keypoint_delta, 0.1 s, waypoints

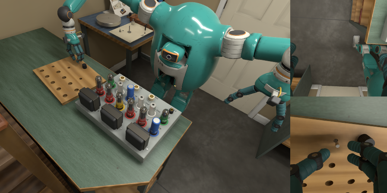R -337 594 817, 10 98 -20, 84 -19 -52, 27, tips 0 -22 145, 12 22 146, -12 21 147. L 376 377 319, 0 100 0, -79 0 61, 126, tips 0 75 145, 12 -74 147, -12 -74 147. Base. Camera 650, 8 73 68, 99 -11 0

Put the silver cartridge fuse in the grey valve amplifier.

R501515500508498495491501505t500505500i500495500m500494500 L499500500 B500500500
